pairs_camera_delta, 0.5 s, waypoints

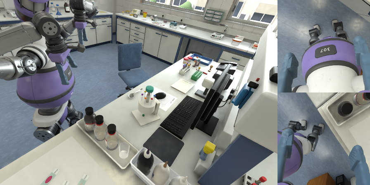R -308 -86 614, -1 66 75, -1 75 -66, 100. L -348 -318 868, -11 79 61, 10 61 -78, 100. Camera 1609, 11 -79 -61

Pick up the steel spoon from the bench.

R: position x=+36 y=+43 z=-6 rotation rx=+14.5 ry=+5.8 rz=-1.0 | L: position x=+0 y=+0 z=+0
